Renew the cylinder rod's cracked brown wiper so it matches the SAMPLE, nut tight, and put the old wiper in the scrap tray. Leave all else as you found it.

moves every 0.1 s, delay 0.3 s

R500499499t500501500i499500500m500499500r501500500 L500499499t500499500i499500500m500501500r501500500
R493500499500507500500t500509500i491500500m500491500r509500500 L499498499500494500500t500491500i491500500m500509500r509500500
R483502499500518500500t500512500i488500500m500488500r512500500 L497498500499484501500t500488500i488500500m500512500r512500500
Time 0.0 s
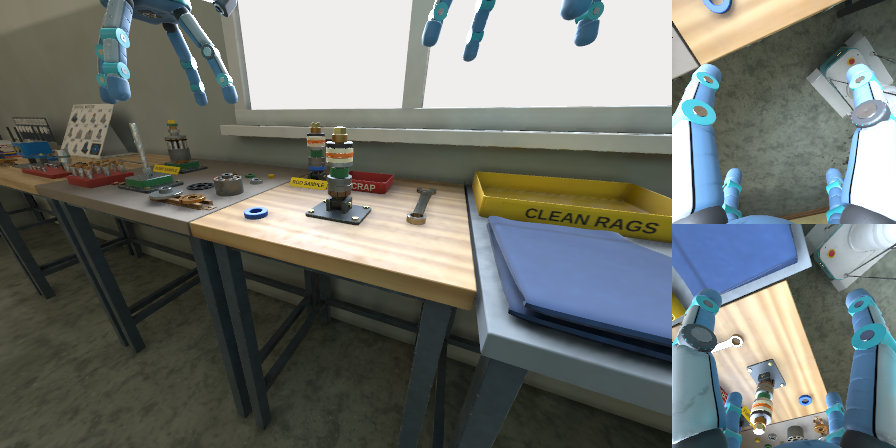C524 R539483325500600500400500500126t500427623i572500623m500572623r428500623e600440288 L448494336500600501600500500126t500573623i573500623m500427623r427500623e392451290

R470503499500531500500t500511500i489500500m500489500r511500500 L493497501499472501500t500489500i489500500m500511500r511500500
R459505500501542500500t500508499i490500499m500490499r510500499 L491496502500462500500t500492500i489500500m500511500r511500500
R453506500501548500500t500506500i490500500m500490500r510500500e461491509 L490495502501456500500t500494500i489500500m500511500r511500500
R452507499500551500500t500505500i489500500m500489500r511500500e458491507 L490496502501453500500t500495500i489500500m500511500r511500500
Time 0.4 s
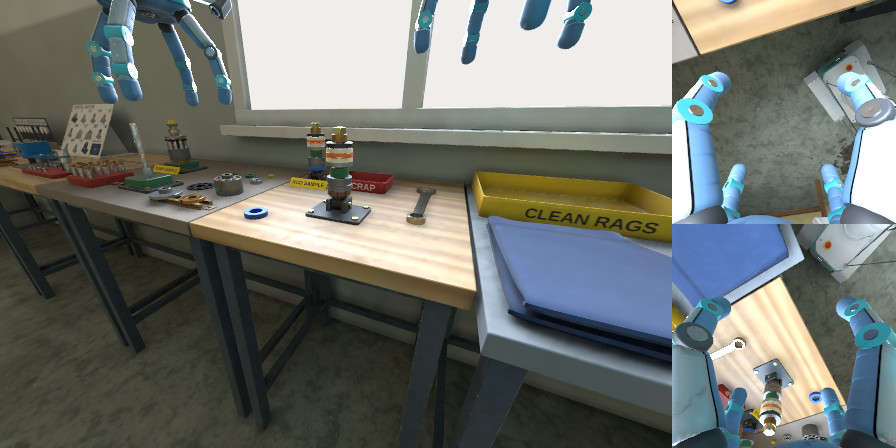C524 R534484325500600499402500519111t500437624i562500624m500562624r438500624e597440289 L447494336500600500599500516112t500563623i563500624m500437624r437500624e392451290

R453507499500551501500t500505500i488500500m500488500r512500500e457493505 L490496502500453501500t500495500i489500500m500511500r511500500
R453508500500550501500t500507500i489500500m500489500r511500500 L490496502500454501500t500494500i489500500m500511500r511500500
R453507500500550500500t500508500i489500500m500489500r511500500 L491496502500454500500t500492500i489500500m500511500r511500500
R453507500500551500500t500508500i488500500m500488500r512500500 L491495502501453500500t500491500i488500500m500512500r512500500
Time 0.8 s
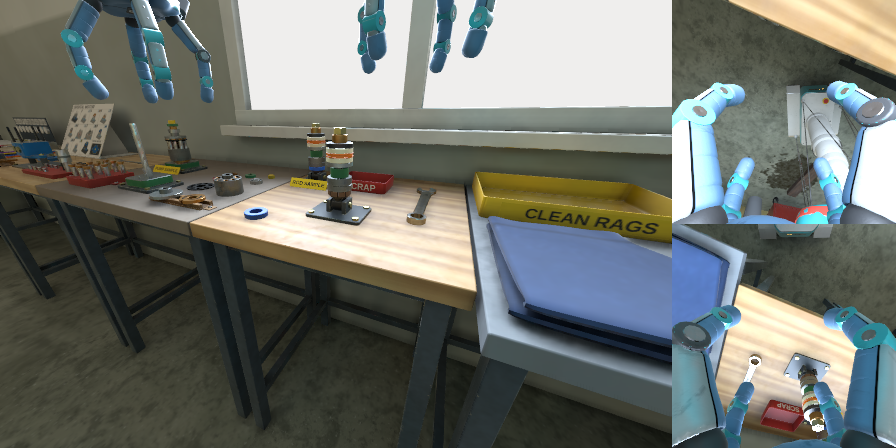C524 R514487325501600500438501579092t500445623i550500623m500550623r449500623e581437293 L443493337500600500568500574091t500555624i550500623m500450624r450500623e391449288

R459506499501545500500t500508500i488500500m500488500r512500500e458500497 L490496502501453501500t500491500i495500500m500505500r505500500
R468504499501535500500t500509500i494500500m500494500r506500500e466500495 L490496502500453501500t500491500i494500500m500506500r506500500
R480502499500522501500t500512500i494500500m500494500r506500500e479500496 L492496502500460500500t500495499i498500499m500502499r502500499
R492500499500509501500t500512500e492501499 L494497501500469500500t500489497i480500494m500520494r520500494
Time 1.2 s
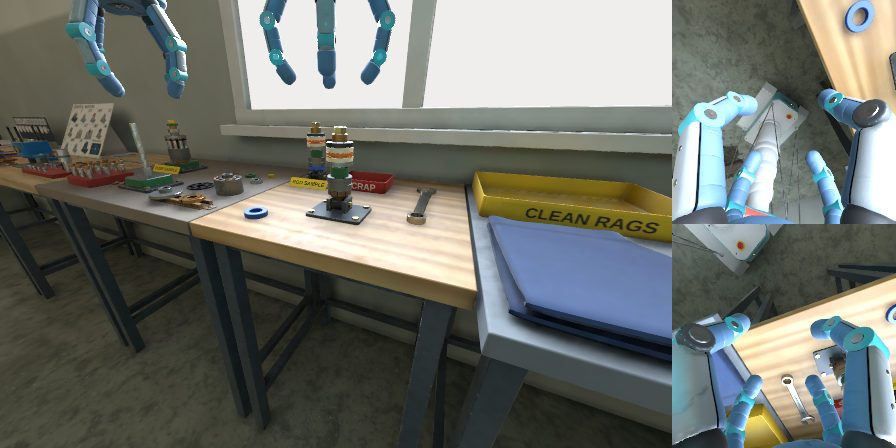C524 R494491326501600499508501600069t500454623i537500624m500537624r463500624e561436294 L438491339500600500505500600069t500545624i538500624m500462624r462500624e389447286

Rt500510497i482500494m500482494r518500494 L497497500500481500500t500496500i498500500m500502500r502500500
Rt500503500i499500500m500499500r501500500 L499498499500492500500t500496501m500498501
Rt500501500
Ri507500502m500507502r493500502
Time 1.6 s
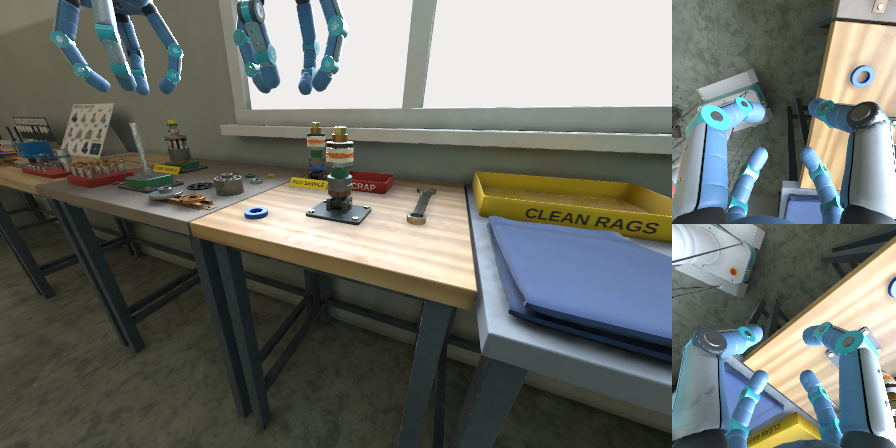C524 R487492326500600500534500594048t500468623i530500623m500530623r470500623e550436292 L435491340500600500453500588048t500535622i527500621m500473621r473500621e388446285

hold
hold
L500498499
R500497499 L500497498
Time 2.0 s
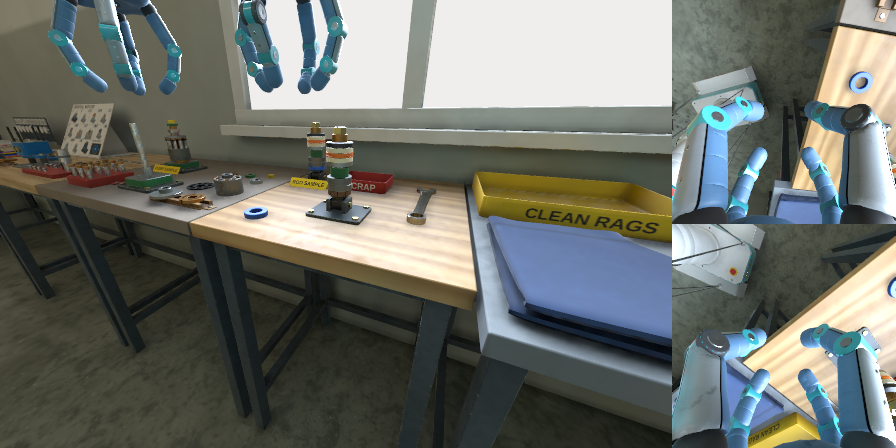C524 R487492326500600500534500594045t500470623i529500623m500529623r471500623e551436292 L435491340500600500450500586052t500533623i532500623m500467623r468500623e388445285

hold
hold
hold
B500500501
B500500506
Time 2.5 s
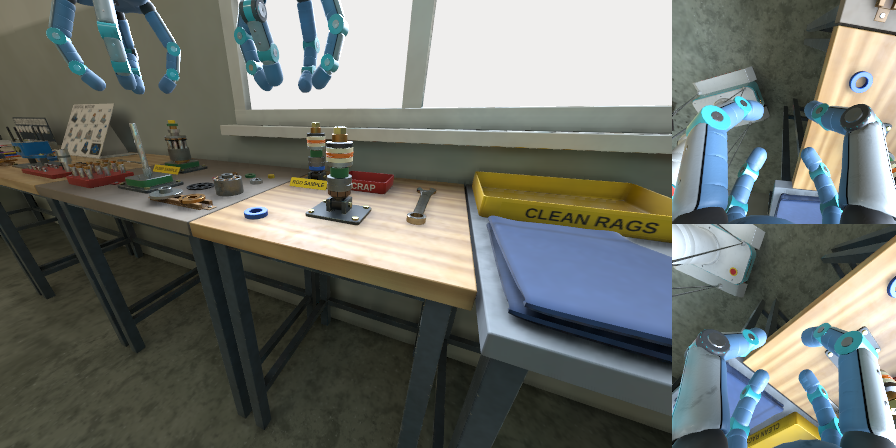C524 R487491326500600500534500594045t500470623i529500623m500529623r471500623e551436292 L435490339500600500450500587052t500533623i533500623m500467623r467500623e388445285

B500500515
R500499498 B500500527
R499498497 L498498498 B500501537
B500502545
R499499500 B500504552
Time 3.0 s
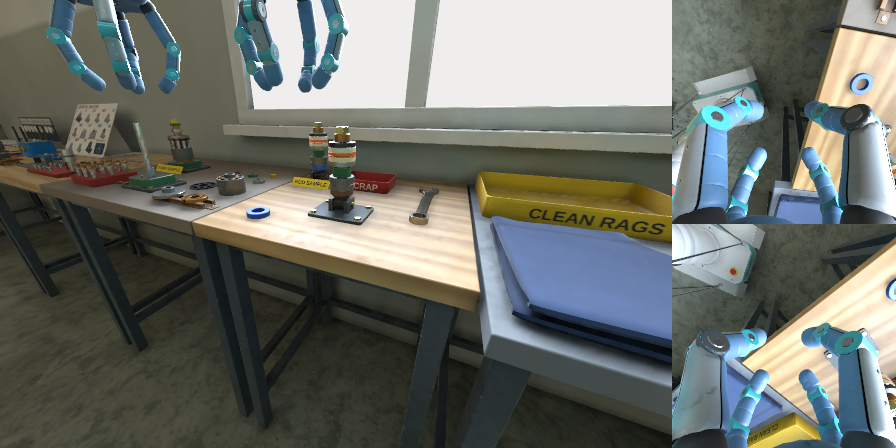C524 R487491326500600500534500594045t500470623i529500623m500529623r471500623e551436292 L435490339500600500450500587052t500533623i533500623m500467623r467500623e388445285

B500506560
L499499499 B500508567
R499499500 B500510570
B501513573
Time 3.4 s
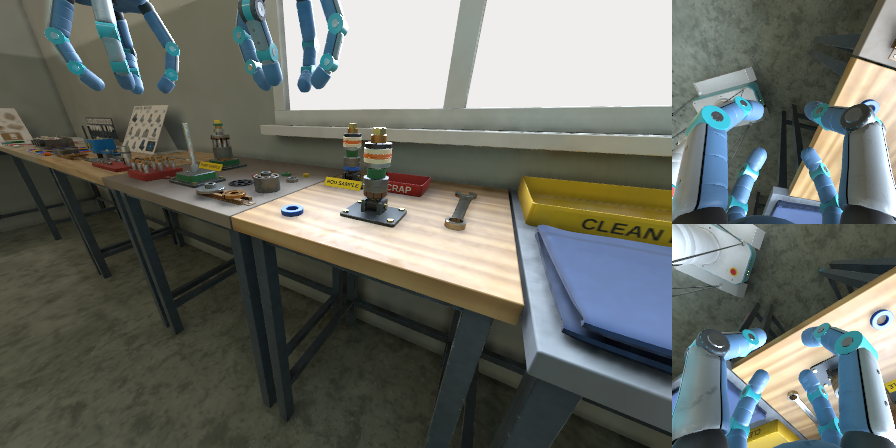C524 R487491326500600500534500594045t500470623i529500623m500529623r471500623e550436292 L435490339500600500450500587052t500533623i533500623m500467623r467500623e388445285

L500499500 B501515576
L499499500500499500500 B502518576
L500499500 B502521574
R499499499 B502524567
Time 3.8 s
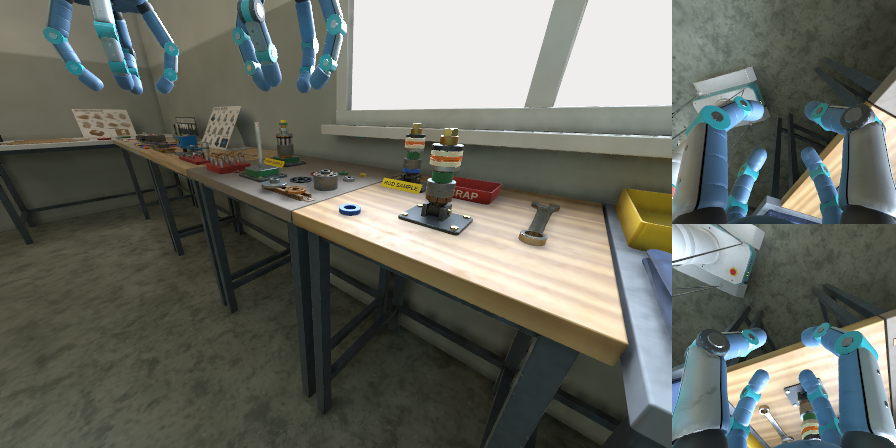C524 R486491326500600500534500594045t500470623i529500623m500529623r471500623e550436292 L434490339500600500450500587052t500533623i533500623m500467623r467500623e387445285

R500499500 B501527560
B501530561
B500532557
B500535545
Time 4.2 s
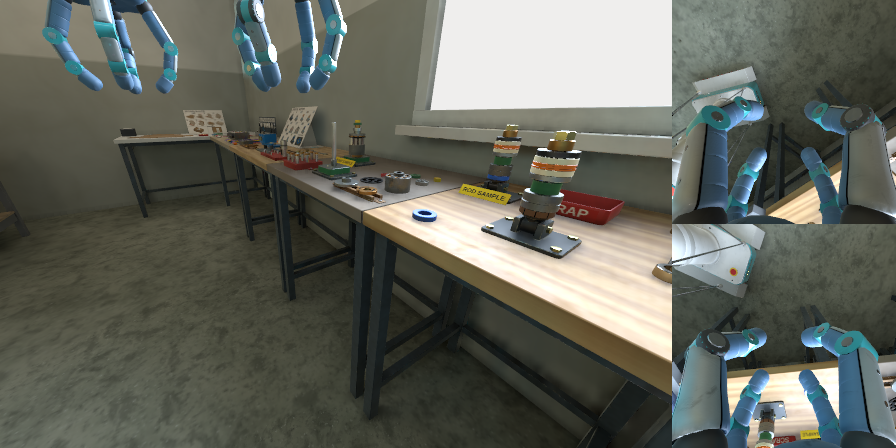C524 R486491326500600500534500594045t500470623i529500623m500529623r471500623e550436292 L434490339500600500449500586052t500533623i533500623m500467623r467500623e388445285

B499537538
B499539532
L500499500500501500500 B499541523
B498543513
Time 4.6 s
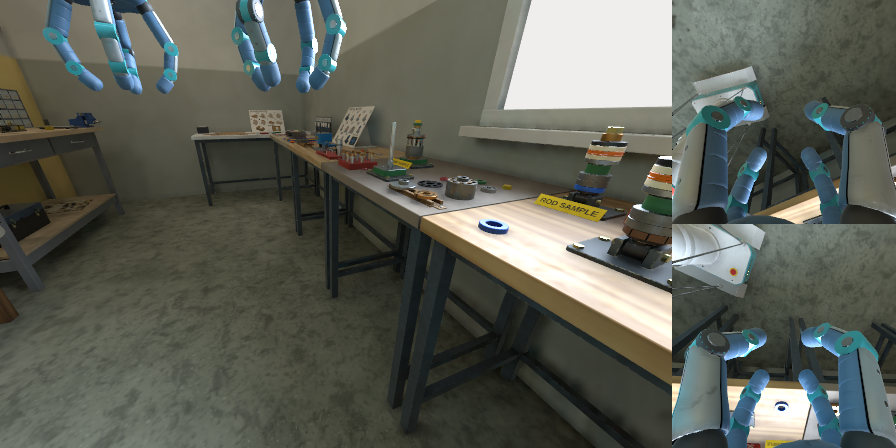C524 R486491326500600500534500594045t500470623i529500623m500529623r471500623e550436292 L434490339500600500449500586052t500533623i533500623m500467623r467500623e388445285

R501499500 L502499500 B497544499
B500545497
B510544499
R498499500 B523545488
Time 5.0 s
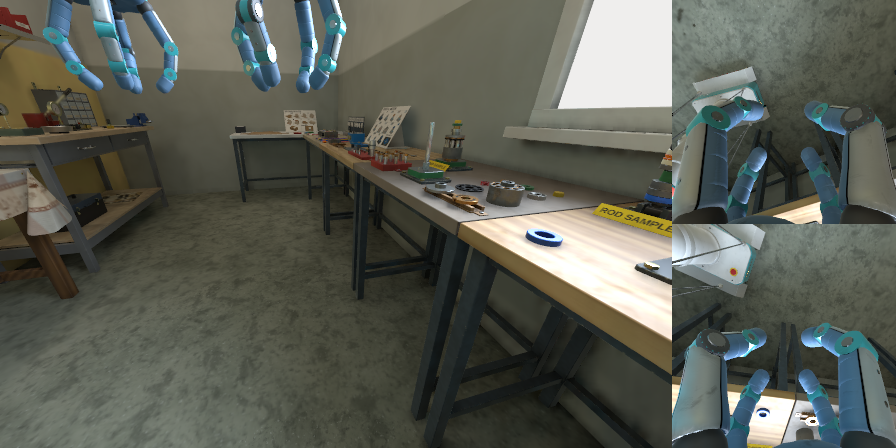C524 R486492326500600500534500594045t500470623i529500623m500529623r471500623e550436292 L434490339500600500450500587052t500533623i533500623m500467623r467500623e388445284

B535544481
B546543479
B552542478
B555541478
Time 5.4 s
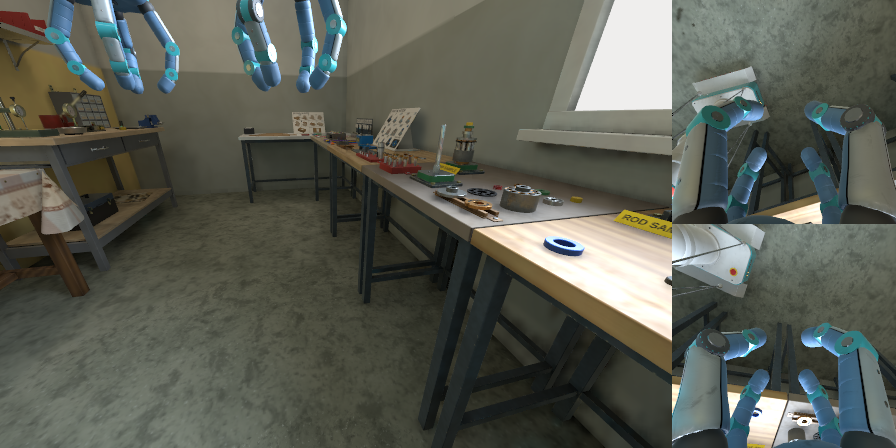C524 R486491326500600500534500594045t500470623i529500623m500529623r471500623e551436293 L435490339500600500450500587052t500533623i533500623m500467623r467500623e388446286

B554540477
R501499499 B549539477
L500498498 B541538477
B531538477
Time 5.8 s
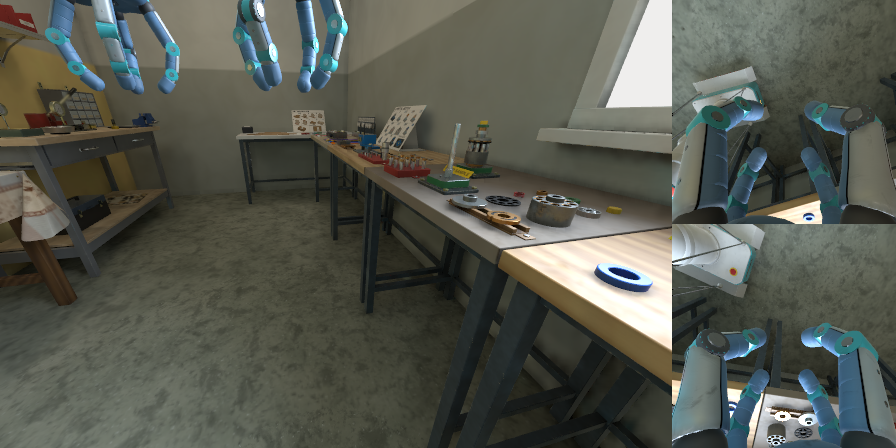C524 R487491326500600500534500594045t500470623i529500623m500529623r471500623e550436292 L435490339500600500450500587052t500533623i533500623m500467623r467500623e388445285

B517538476
B504538474
B498538469
L504498498 B496536482
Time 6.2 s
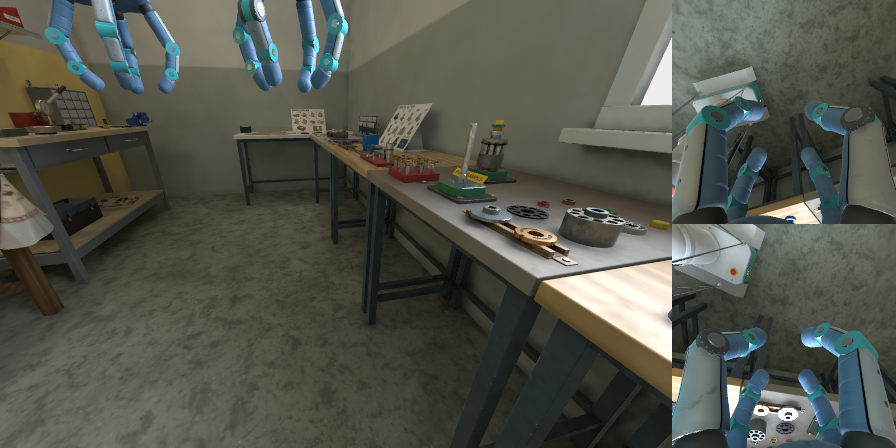C524 R487492325500600499534501594045t500470623i529500623m500529623r471500623e551436291 L435490339500600499450501587052t500533623i533500623m500467623r467500623e388445284

B496534483
R498499500 B495534470
B495533464
B495530466
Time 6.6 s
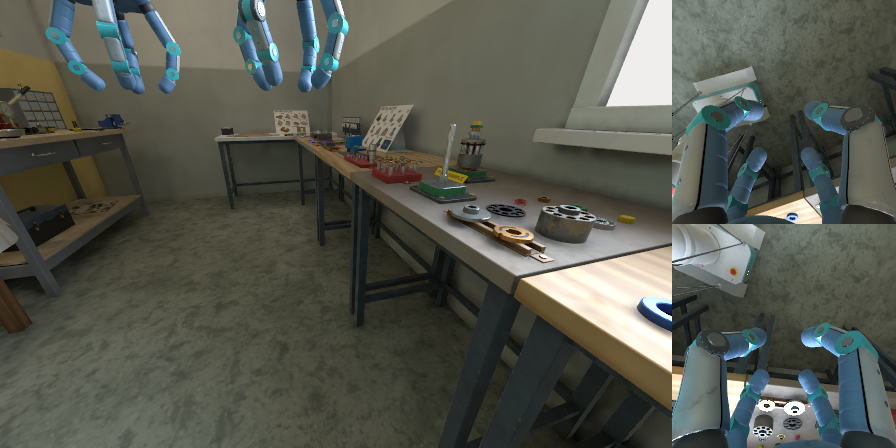C524 R487491326500600500534500594045t500470623i529500623m500529623r471500623e550436292 L435490339500600500450500587052t500533623i533500623m500467623r467500623e387445285

L497499500 B495529456
R500499499 B495527445
R504499500500501500500 L504498500 B495525442
B496523437
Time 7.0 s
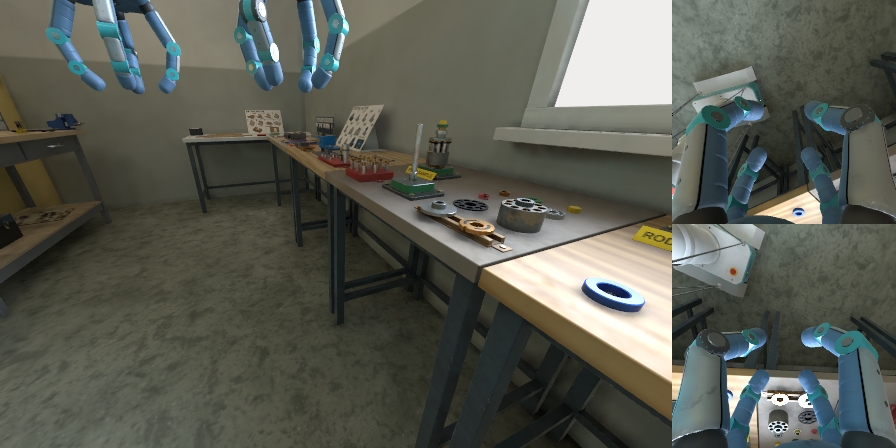C524 R487491326500600500534500594045t500470623i529500623m500529623r471500623e550436292 L435490339500600500450500587052t500533623i533500623m500467623r467500623e388445285

B496520432
B497518425
L502499500 B497515421
R501499500 L501499500 B497512420
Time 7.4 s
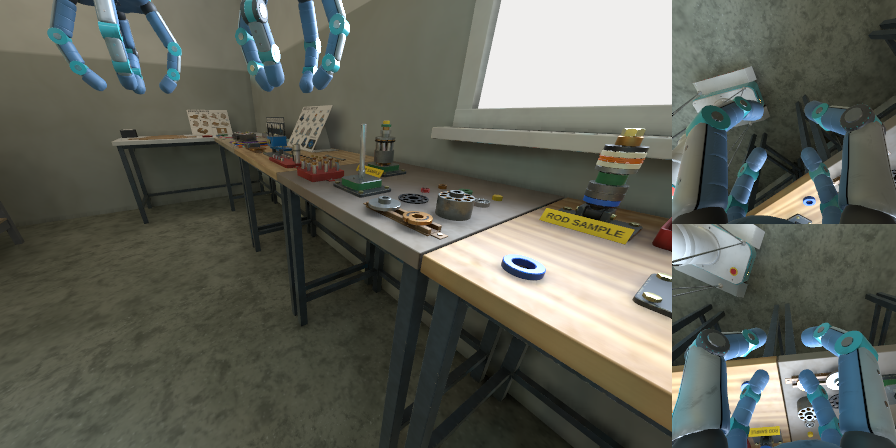C524 R487491326500600500534500594045t500470623i529500623m500529623r471500623e551436292 L435490340500600500450500587052t500533623i533500623m500467623r467500623e388445285

B498509418
B499506418
B500503417
B500500418
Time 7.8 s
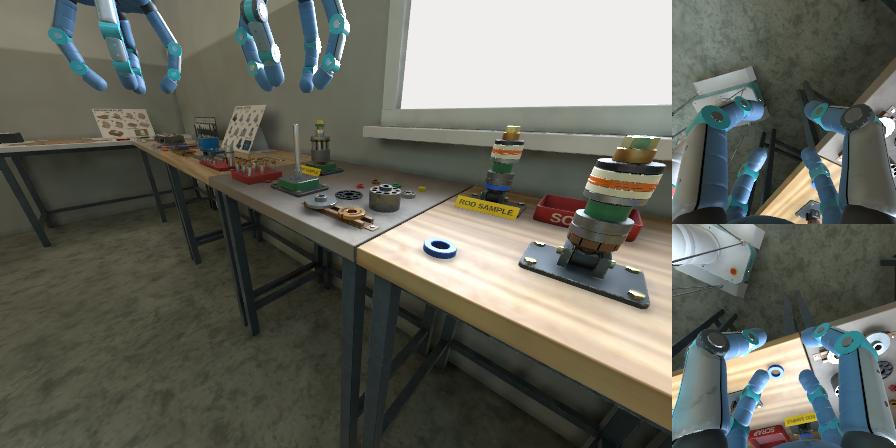C524 R487491326500600500534500594045t500470623i529500623m500529623r471500623e551436292 L435490340500600500450500587052t500533623i533500623m500467623r467500623e388445285

L500499500 B501497420
B502494422
B502491426
B501489431
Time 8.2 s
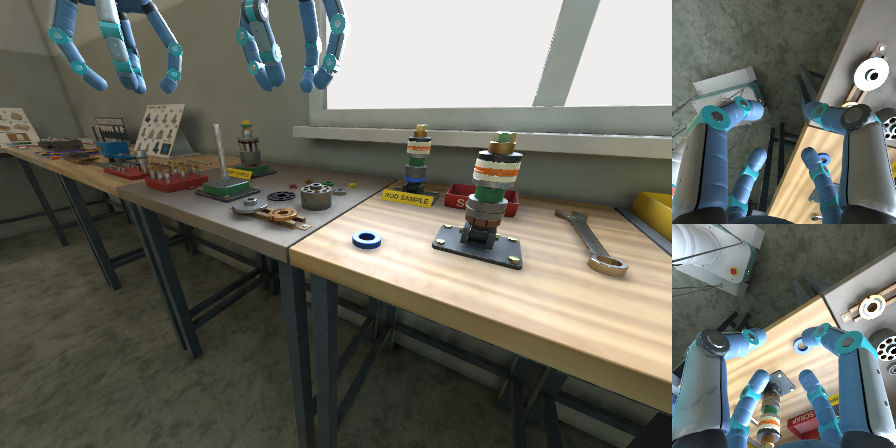C524 R487491326500600500534500594045t500470623i529500623m500529623r471500623e551436292 L435490340500600500450500587052t500533623i533500623m500467623r467500623e388445285

B501486439
B502483445
B501481453
B499479464
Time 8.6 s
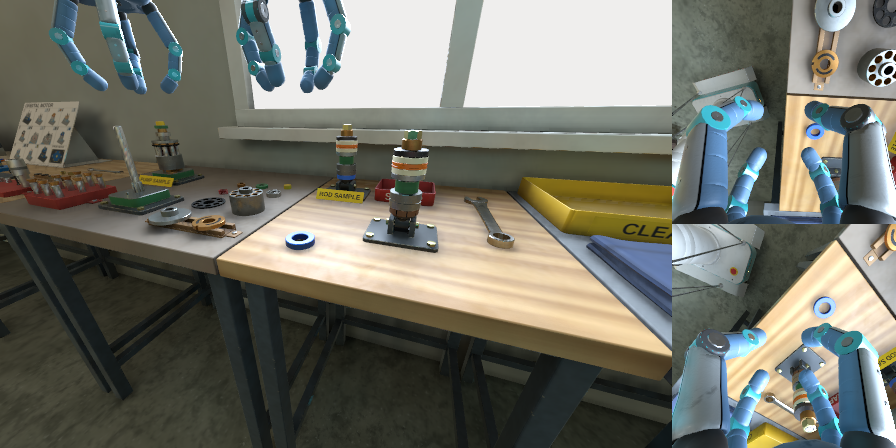C524 R487491326500600500534500594045t500470623i529500623m500529623r471500623e551436292 L435490340500600500450500587052t500533623i533500623m500467623r467500623e388445285

B497477470
B496476471
B496474474
L500499499 B496473479
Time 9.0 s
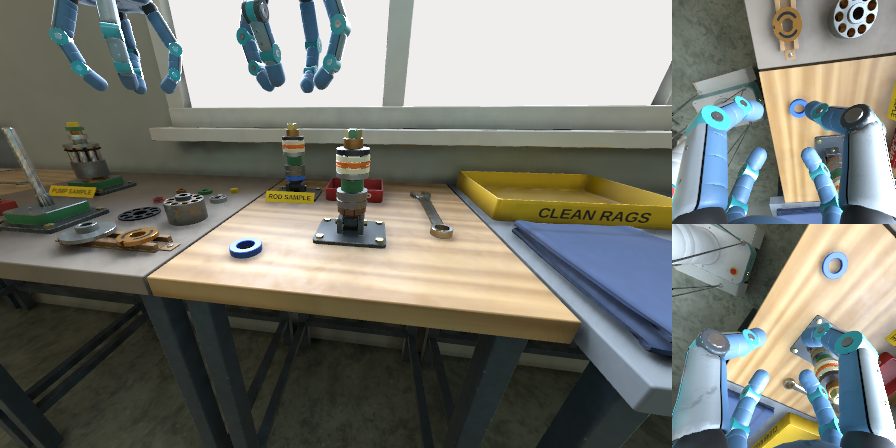C524 R487492326500600499534501594045t500470623i529500623m500529623r471500623e551436292 L435490340500600499450501587052t500533623i533500623m500467623r467500623e388445285

B496472488
R499498498 B501472493
B514471495
B530471511
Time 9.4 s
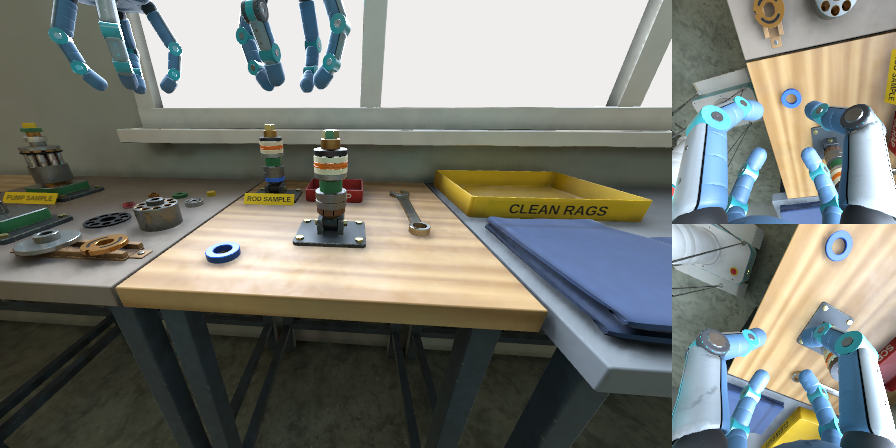C524 R487492326500600500534500594045t500470623i529500623m500529623r471500623e551436292 L435490339500600500450500587052t500533623i533500623m500467623r467500623e388445285

R499503506 L498502505 B542473522
R496500502500499500500 B549474522
B549475523
B544476523
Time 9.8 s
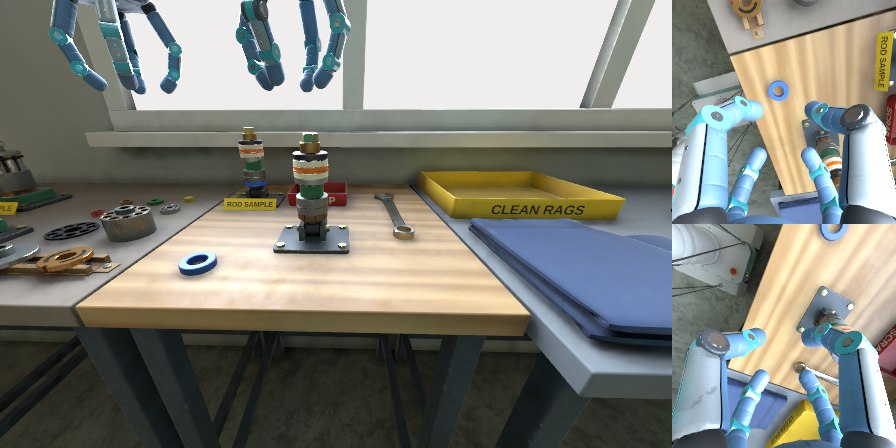C524 R487491326500600500534500594045t500470623i529500623m500529623r471500623e550436293 L435490339500600500450500587052t500533623i533500623m500467623r467500623e387445286

B533476524
B518476524
R500497495
hold
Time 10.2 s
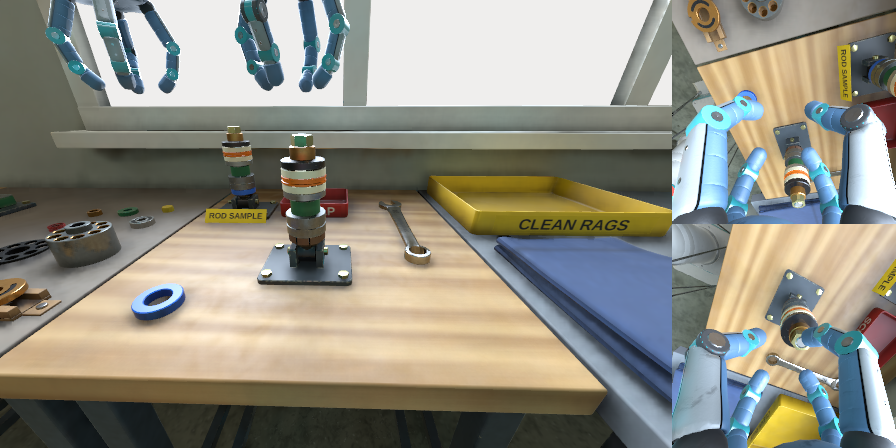C524 R487491326500600500534500594045t500470623i529500623m500529623r471500623e551436292 L435490339500600500450500587052t500533623i533500623m500467623r467500623e388445284

hold
hold
hold
L499498498
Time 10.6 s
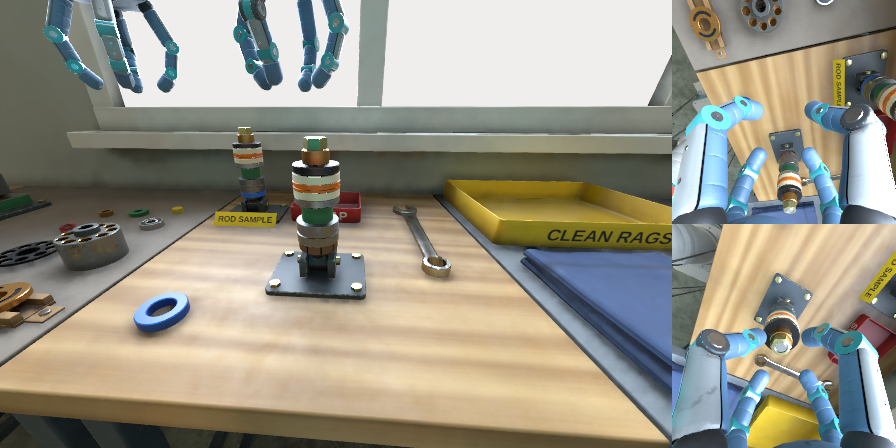C524 R487491325500600500534500594045t500470623i529500623m500529623r471500623e551436293 L435490339500600500450500587052t500533623i533500623m500467623r467500623e388445285

hold
hold
hold
R505507500 B500500500
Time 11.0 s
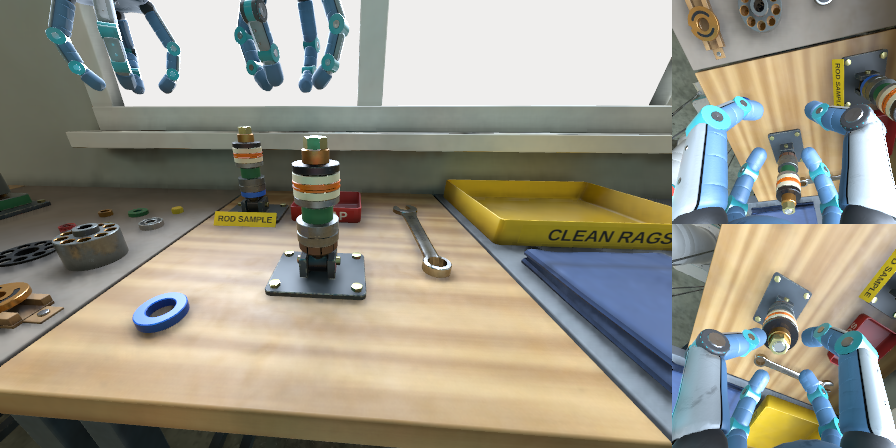C524 R487491326500600500534500594045t500470623i529500623m500529623r471500623e551436292 L435490339500600500450500587052t500533623i533500623m500467623r467500623e388445285

R510515501
R513523503
R512526501
R508525500 L500498499
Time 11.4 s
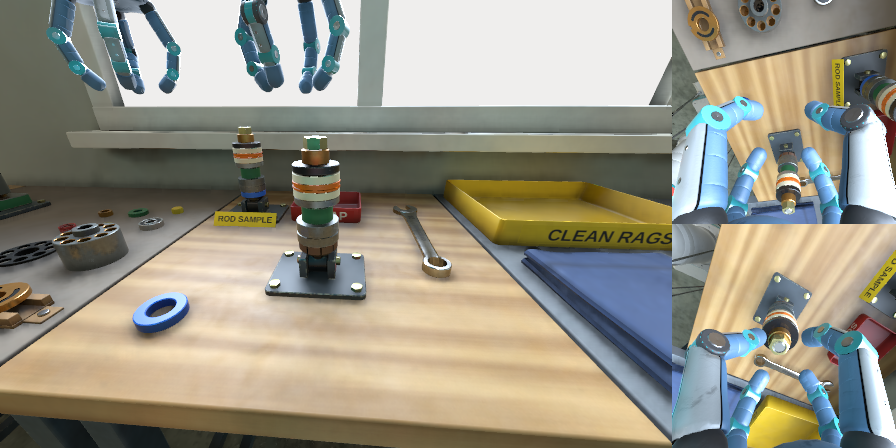C524 R488493326500600500534500594045t500470623i529500623m500529623r471500623e552436293 L435490339500600500450500587052t500533623i533500623m500467623r467500623e388445285

R503520500
R501510499
hold
R500498499
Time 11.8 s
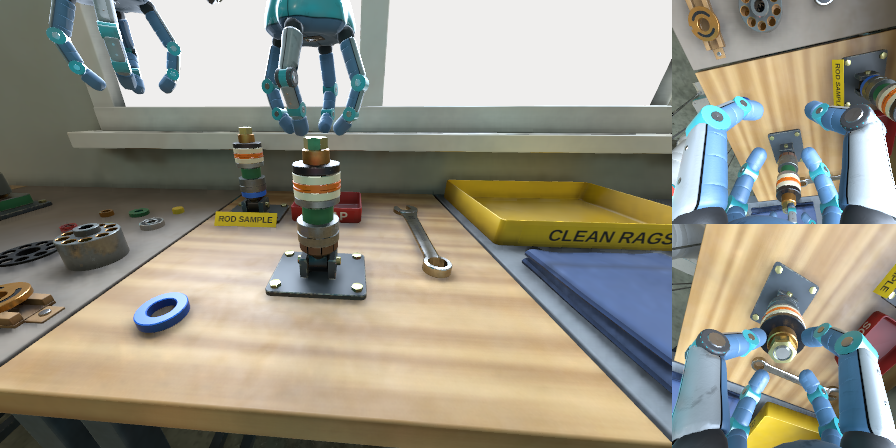C524 R492504327500600500534500594045t500470623i529500623m500529623r471500623e557441296 L435490339500600500450500587052t500533623i533500623m500467623r467500623e388445285

hold
Rt500503500i496500500m500496500r504500500
Rt500504500i495500500m500495500r505500500
Rt500504500i495500500m500495500r505500500
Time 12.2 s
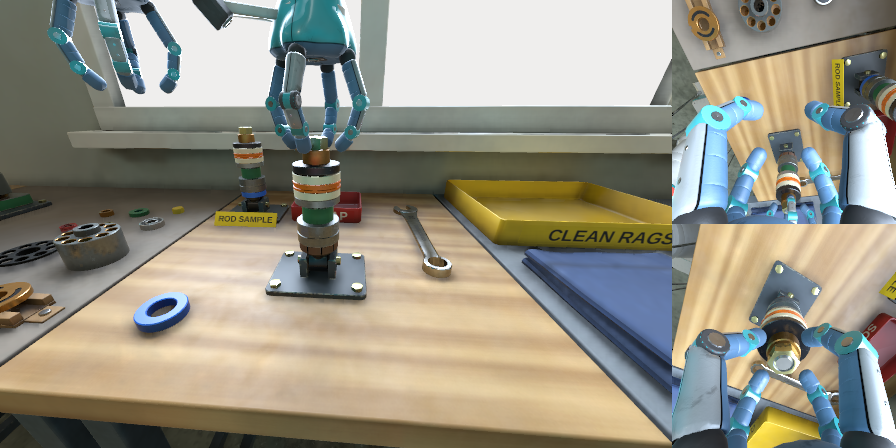C524 R493507327500600500534500594045t500470623i529500623m500529623r471500623e557442296 L435490339500600500450500587052t500533623i533500623m500467623r467500623e388445285

Rt500504500i495500500m500495500r505500500 L499498498
R499499499t500504500i495500500m500495500r505500500
Rt500504500i495500500m500495500r505500500 L500499499
Rt500504500i495500500m500495500r505500500
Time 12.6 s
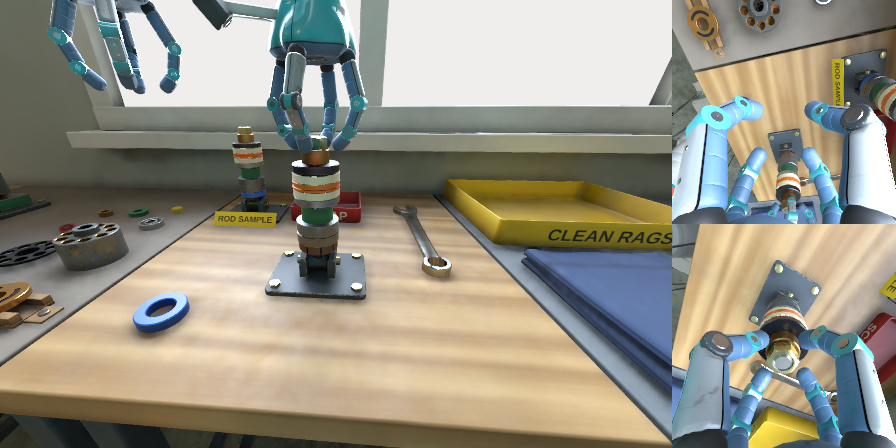C524 R493507327500600500534500594038t500474623i525500623m500525623r475500623e557442296 L435490339500600500450500587052t500533623i533500623m500467623r467500623e388445285

Rt500504500i495500500m500495500r505500500
Rt500504500i495500500m500495500r505500500
Rt500504500i499500500m500495500r501500500
Rt500499500m500494499
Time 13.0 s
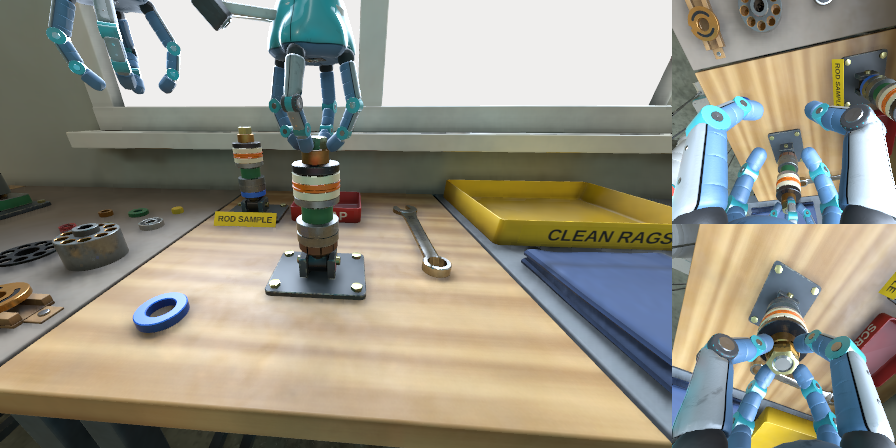C524 R492507327500600500534500594028t500479623i520500623m500520623r480500623e557442296 L435490339500600500450500587052t500533623i533500623m500467623r467500623e388445285

Rt500505498i490500496m500491496r510500496
Rt500516491i476500486m500478486r524500486
Rt500525485i466500476m500468476r534500476
R500499499500498500500t500525483i464500472m500467473r535500473
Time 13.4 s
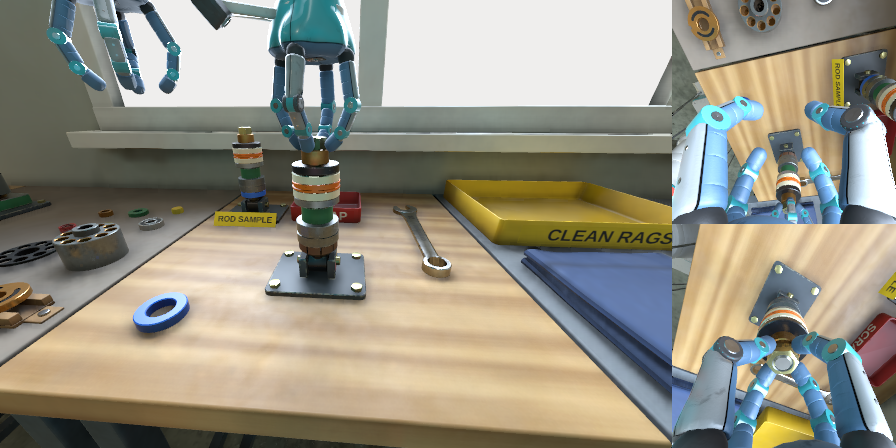C524 R492507327500600500534500594023t500481623i519500624m500517624r481500624e557442296 L435490339500600500450500587052t500533623i533500623m500467623r467500623e388445285

R500499499500489500500t500524484
R500499499500478500500e500502501
R500498499500465500500
R500498499500455500500
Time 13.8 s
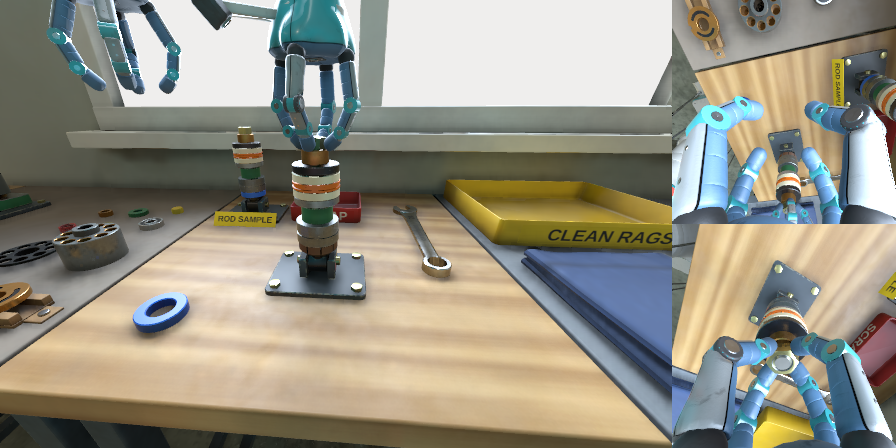C524 R492507327500600500533500595019t500483622i517500623m500515623r483500623e557442296 L435490339500600500450500587052t500533623i533500623m500467623r467500623e388445285

R500498498500451500500e502507503
R500497498500450500500
R501497498500449500500
R501497498500449500500e502507503
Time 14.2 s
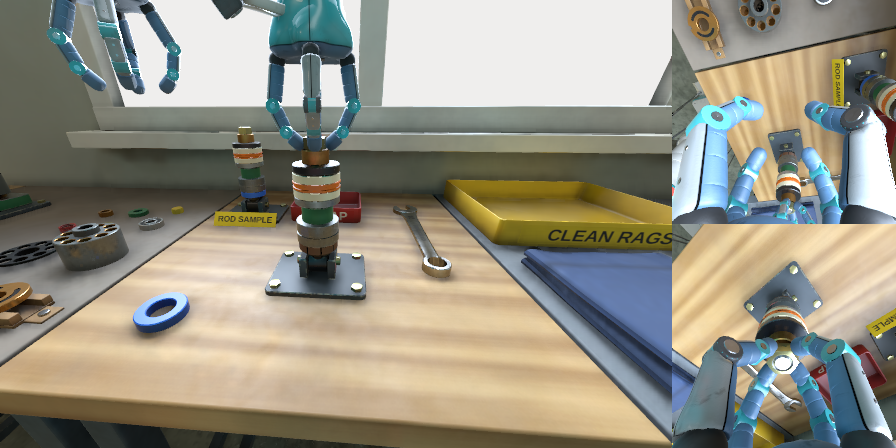C524 R492507327500600500485500599019t500483622i517500623m500515623r483500623e557445297 L435490339500600500450500587052t500533623i533500623m500467623r467500623e388445285

R501496498500450500500
R501496498500452499500
R501496499500459499500
R501496499500470499500e499501500
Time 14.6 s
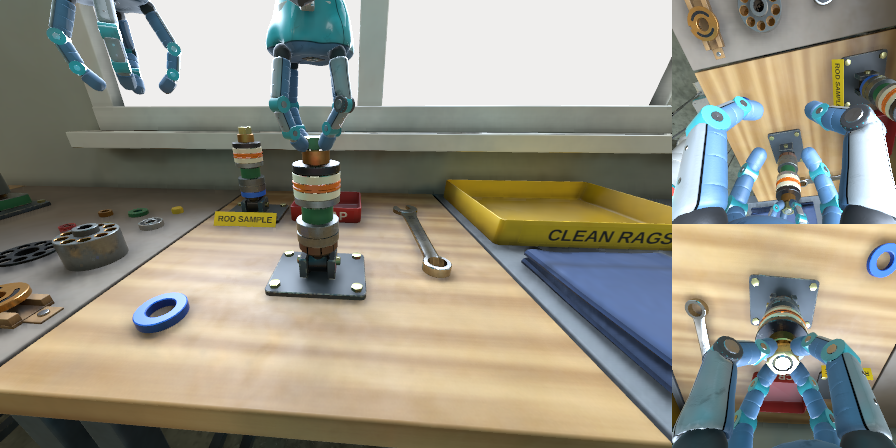C524 R492507327500600500422499562019t500483622i517500623m500515623r483500623e559448298 L435490339500600500450500587052t500533623i533500623m500467623r467500623e388445285

R501496499500484500500
hold
hold
R501496499500500499500t500518489i471500481m500473481r529500481
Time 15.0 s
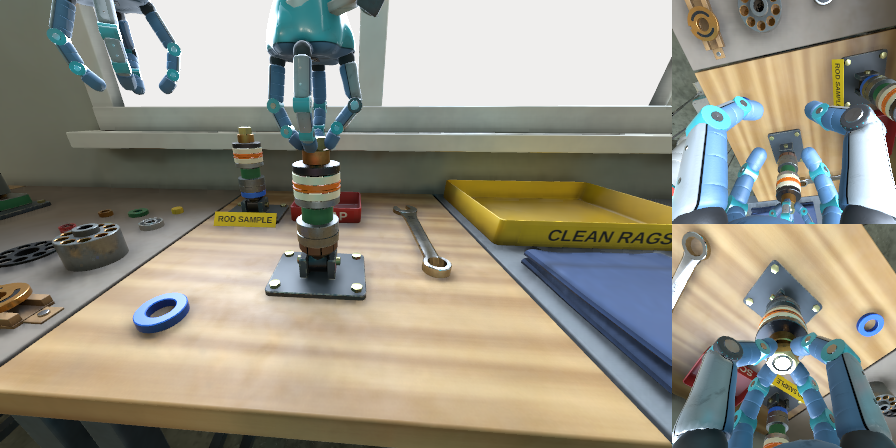C524 R492507326500600500400500508019t500483622i517500623m500515623r483500623e559450299 L435490339500600500450500587052t500533623i533500623m500467623r467500623e388445285

Rt500506497i489500495m500490495r511500495
Rt500499500i501500500m500501500r499500500
Rt500498500i502500500m500502500r498500500
Rt500497500i504500500m500503500r496500500
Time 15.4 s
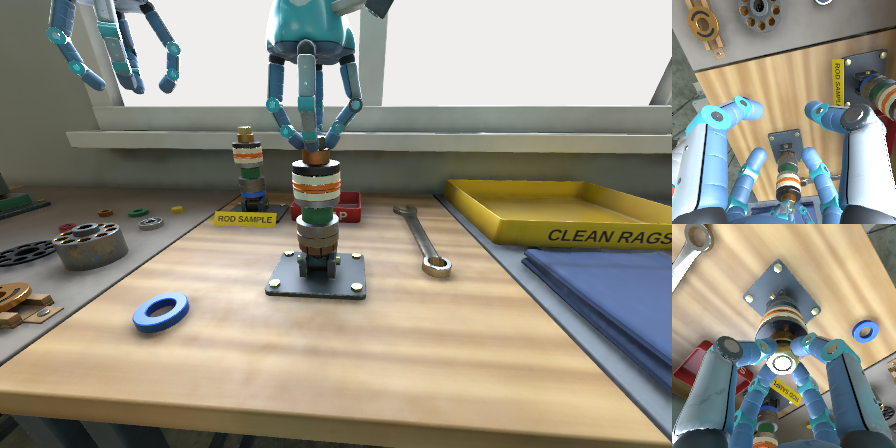C524 R492507326499600500400499503019t500483622i517500623m500515623r483500623e559450299 L435490339500600500450500587052t500533623i533500623m500467623r467500623e388445285

R500497499t500496500i504500500m500503500r496500500
Rt500490501i511500500m500513500r489500500
Rt500492501i509500500m500511500r491500500
hold
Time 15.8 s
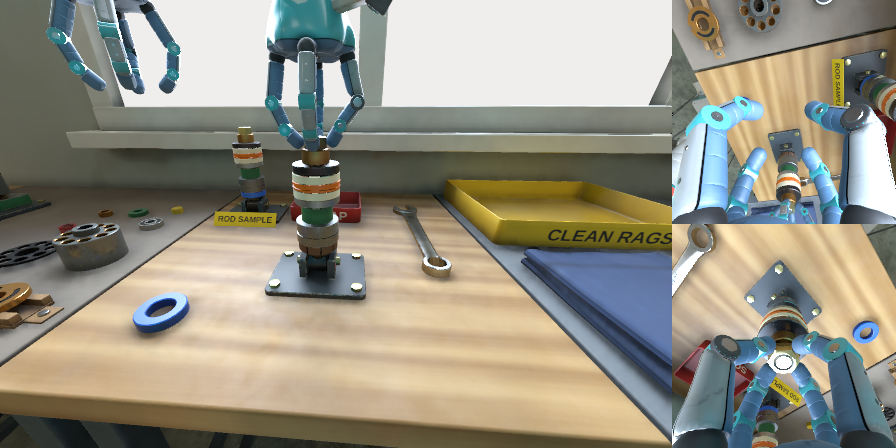C524 R492506326500600500400500503025t500480622i519500623m500518624r481500623e559450299 L435490339500600500450500587052t500533623i533500623m500467623r467500623e388445285

Rt500498500
hold
hold
R501499497
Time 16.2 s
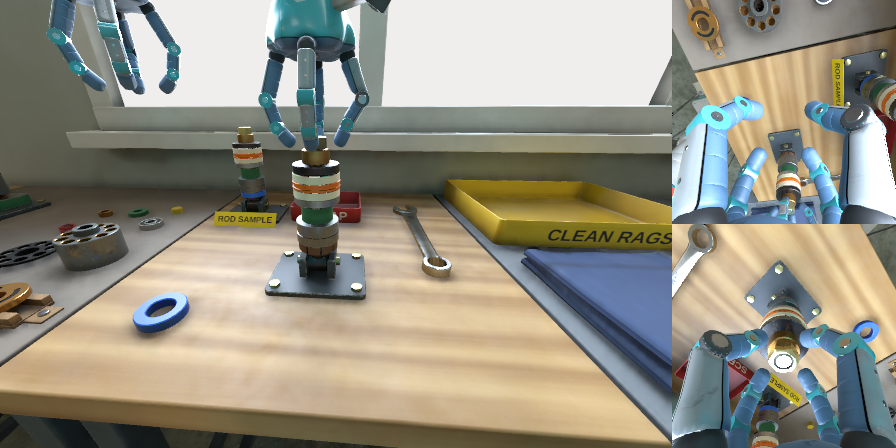C524 R492506326500600500400500503044t500471623i528500623m500529624r472500623e558450299 L435490339500600500450500587052t500533623i533500623m500467623r467500623e388445285

R508499490
R512498484
R495498488
R474499498
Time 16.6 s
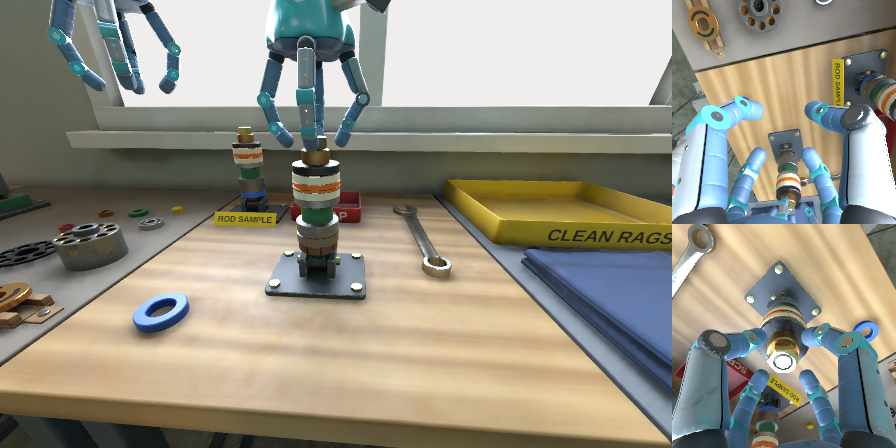C524 R492506326500600500400500503046t500471623i530500623m500530624r471500623e559450299 L435490339500600500450500587052t500533623i533500623m500467623r467500623e388445285

R474499516
R492499529r504500499
R518498524e509501501
R531499506t500506499e531495502
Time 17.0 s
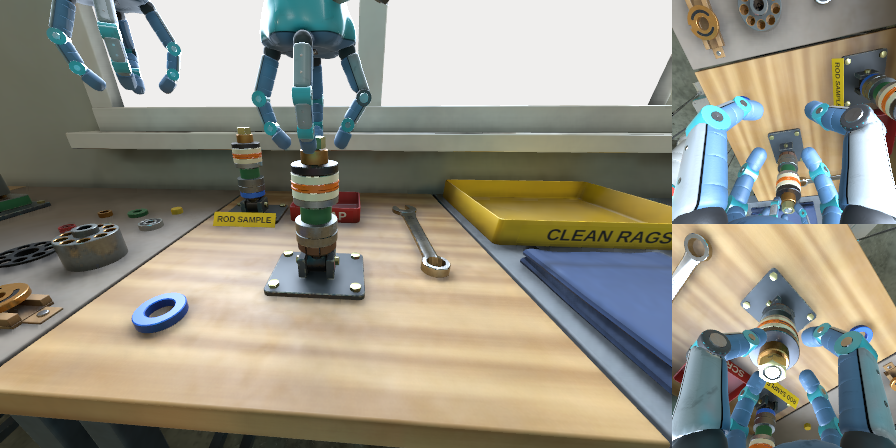C524 R490506323500600500400500503046t500471623i530500623m500530624r467500624e557449299 L435490339500600500450500587052t500533623i533500623m500467623r467500623e388445285

R524498483t500502500e532492501
R507498469i495500499e518493499
R482498475t500499500i498500499m500498499e491497498
R468499492e470503498
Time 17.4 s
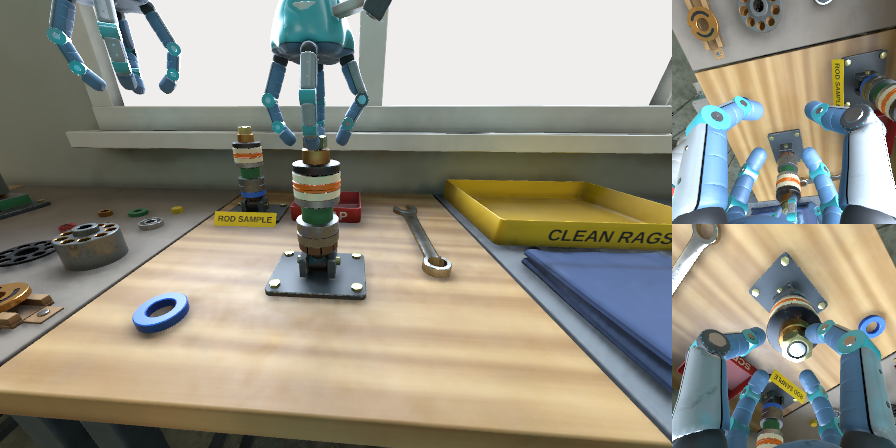C524 R494506330500600500400500503046t500470623i534500624m500530624r470500623e559450299 L435490339500600500450500587052t500533623i533500623m500467623r467500623e388445285

R475498516e469506498
R494499530e481507499
R518498524t500503499
R531499506t500506499
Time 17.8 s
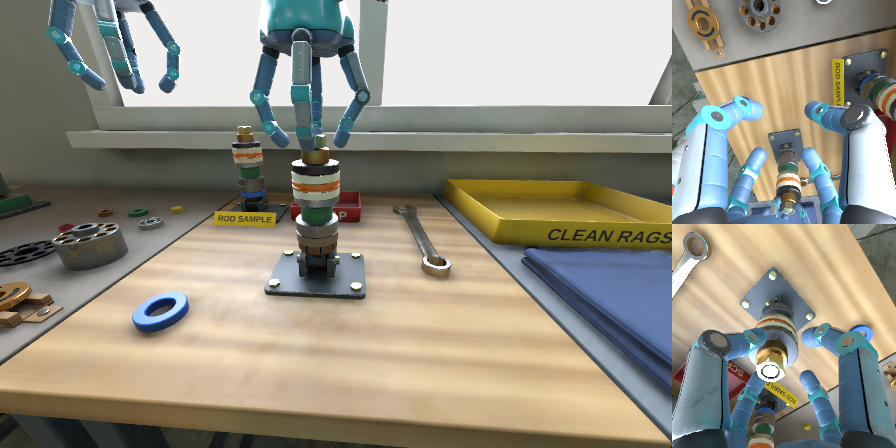C524 R490506323500600500400500503046t500470623i529500623m500530623r467500624e557449298 L435490339500600500450500587052t500533623i533500623m500467623r467500623e388445285

R525498483t500502500i499500500
R508498468i495500499
R482498474i498500500
R468498492
